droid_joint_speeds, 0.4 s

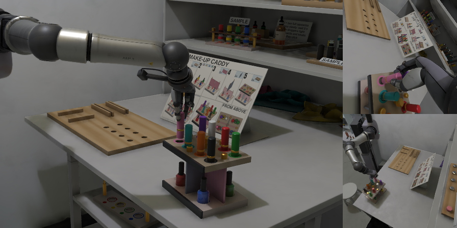R joints 83 127 87 74 -49 -69 -71, 168 -625 973, 0 1 -100, 99 16 0, 13, tips 13 25 104, 20 50 105, 5 51 105, -8 36 47. Torso joints 792. Base. Camera -838 -1145 1327, 84 46 -30, 48 -88 2

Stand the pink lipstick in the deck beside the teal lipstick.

[0.00, 0.00, 0.00, -0.01, 0.00, 0.00, -0.01, 1.00, 0.000, 0.000, 0.000, 0.000, 0.000, 0.000, 0.000, 0.000, 0.000, 0.000, 0.000, 0.000, 0.000, 0.000, 0.000, 0.000]
